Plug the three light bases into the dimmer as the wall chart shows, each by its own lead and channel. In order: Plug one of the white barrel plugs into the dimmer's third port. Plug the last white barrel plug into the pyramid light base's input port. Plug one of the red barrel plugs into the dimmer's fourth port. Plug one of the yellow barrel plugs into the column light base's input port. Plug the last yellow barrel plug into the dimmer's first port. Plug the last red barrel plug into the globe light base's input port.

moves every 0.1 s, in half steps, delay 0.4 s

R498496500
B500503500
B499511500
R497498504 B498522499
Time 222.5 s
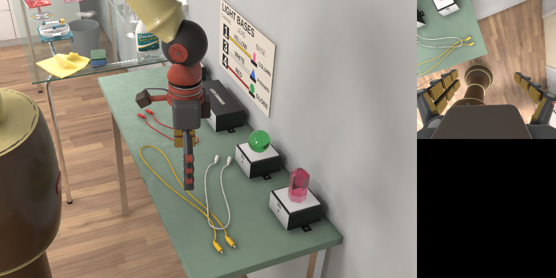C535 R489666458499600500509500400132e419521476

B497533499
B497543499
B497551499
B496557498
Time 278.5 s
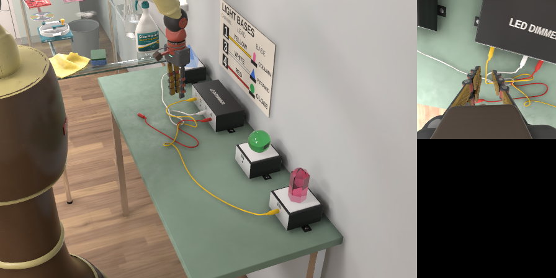C535 R472737657500600501572500430028e428579618

R452498482500434500500
R452500482498434500500
R455500480498434500500
R455498480500434500500
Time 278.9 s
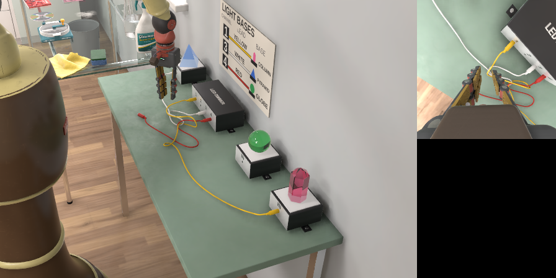C535 R463737654500600500596500471028e424575618

R453498480500432502500
R453498480500434500500
R456498483500438500500
R458498483500444500500
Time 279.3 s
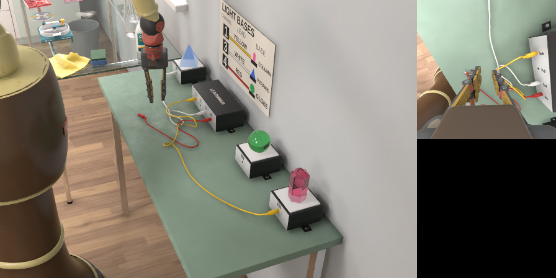C535 R453738650501600500598499519028e421572618

R470496487500456500500
R479498490500470500500
R487498494500484500500
R492498497500492500500
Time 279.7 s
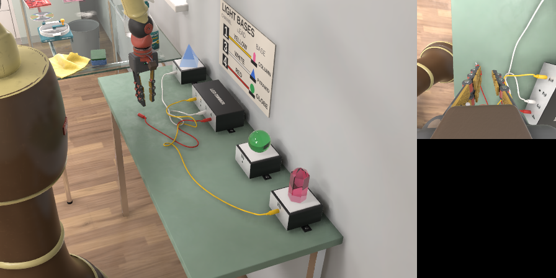C535 R444738647500600500580500561028e417570618

R496496497
hold
hold
R506514491
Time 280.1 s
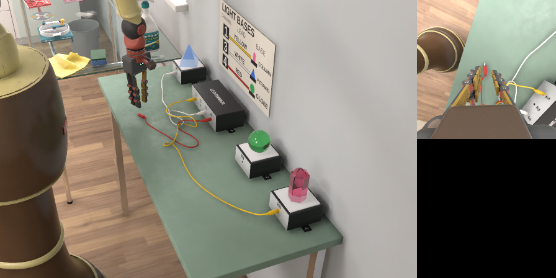C535 R440738645500600500566500575028e416570618

R511534484
R512548480
R511546486
R504540490
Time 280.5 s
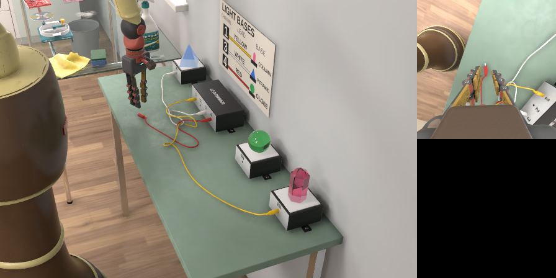C535 R441739645500600500566500575028e416571618

R501530496
R498516498
hold
R498498498500500500490
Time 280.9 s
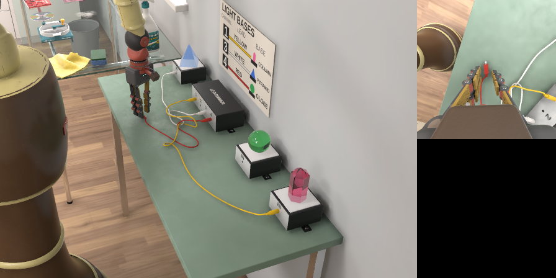C535 R443749642500600500566500575028e421580619

R498498498500500500472
hold
hold
hold
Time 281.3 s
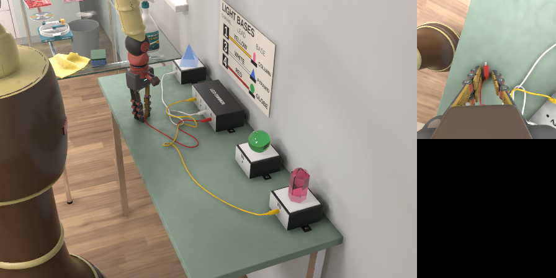C535 R443752642500600500566500575028e421582620

hold
hold
hold
hold
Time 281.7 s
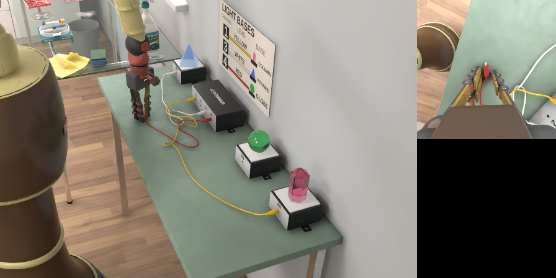C535 R443752642500600500566500575021e421582620

hold
hold
hold
hold
